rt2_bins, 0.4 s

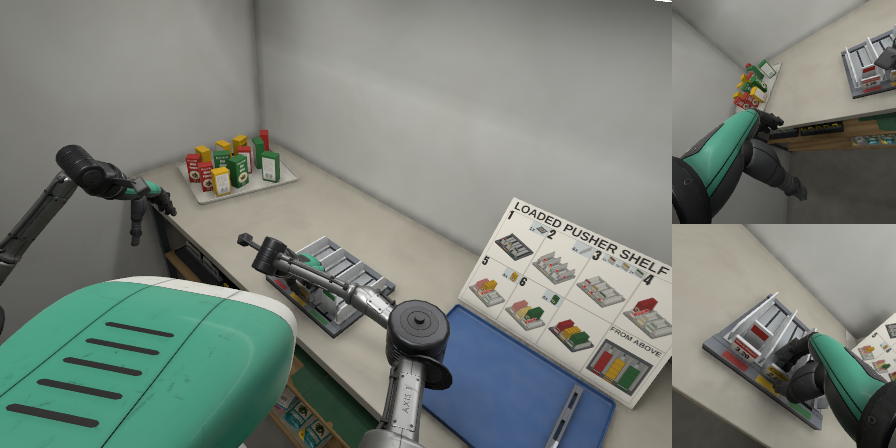R 581 63 55, 5 -2 -100, 94 -34 6, 15, tips 15 32 124, 24 61 125, 7 63 125, -10 41 65, -22 39 59. L 481 377 228, 0 0 -100, -100 0 0, 96, tips 15 12 123, 21 -106 124, 4 -106 125, -13 -107 122, -28 -104 102. Base. Camera -56 -194 772, 77 22 -60, 32 -95 6

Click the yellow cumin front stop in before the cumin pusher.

0 127 128 132 131 137 115 214 128 128 128 128 128 128 128 127 129 128 128 128 128 128 128 128 128 128 128 128 128 0 128 128 128 128 128 128 128 128 128 128 128 128 128 128 128 128 128 128
